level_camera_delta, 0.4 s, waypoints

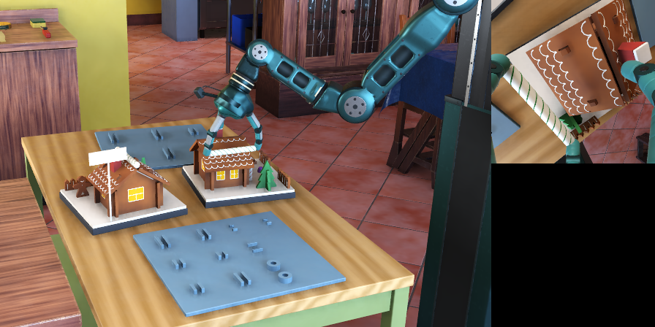R -31 619 1772, -13 94 31, 64 -16 75, 132, tips 0 -80 153, 56 33 155, -67 39 152. Base. Camera 783, 1 36 93, 100 -2 0

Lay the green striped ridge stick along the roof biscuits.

R476475580501504500485t501508502i500500500m510492503 B500500500
